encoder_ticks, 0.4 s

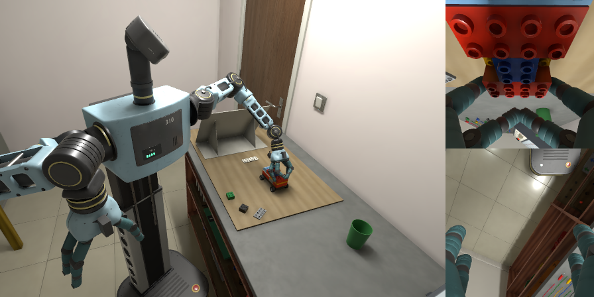R joints 154 79 -128 123 -67 105 133, 350 -320 1253, 0 0 -100, 0 100 0, 112, tips 19 -66 131, 19 66 131, -19 66 131, -19 -66 131. L joints 76 108 -114 102 -50 28 24, 360 502 963, 52 -27 -81, 44 90 -1, 57, tips 18 34 130, 19 -39 131, -19 -5 125, -19 6 125. Torso joints 834. Base. Camera 717 -421 1702, -53 66 -53, 76 64 4
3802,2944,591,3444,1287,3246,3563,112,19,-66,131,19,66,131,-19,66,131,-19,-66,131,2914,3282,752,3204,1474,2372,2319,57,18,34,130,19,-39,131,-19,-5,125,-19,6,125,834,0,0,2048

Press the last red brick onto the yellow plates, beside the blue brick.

3803,2946,591,3446,1287,3247,3563,112,19,-66,131,19,66,131,-19,66,131,-19,-66,131,2902,3298,783,3221,1454,2387,2344,66,18,40,130,19,-45,131,-19,-11,125,-19,12,125,835,0,0,2048
